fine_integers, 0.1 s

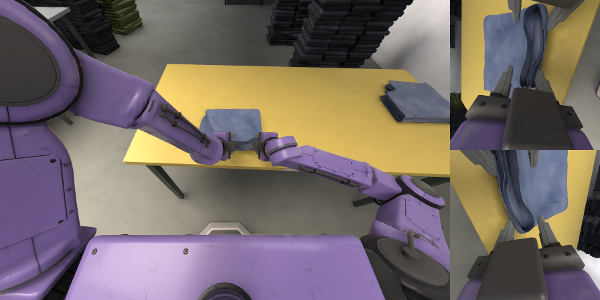R 466 -136 842, 66 10 -75, 75 -1 66, 51. L 467 -27 841, 61 -38 -70, -75 1 -66, 49. Base. Head 0 58. Camera 119 0 1341, 53 0 -85, 0 -100 0
46558,-13577,84199,18065,18591,7857,5137,46722,-2695,84100,-17509,20510,-10840,4933,0,0,0,-16,10104

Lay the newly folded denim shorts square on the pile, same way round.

43909,-13481,85192,19114,19506,6679,5437,44165,-2700,85085,-18832,21354,-9804,5433,-9,0,-2,-16,10102
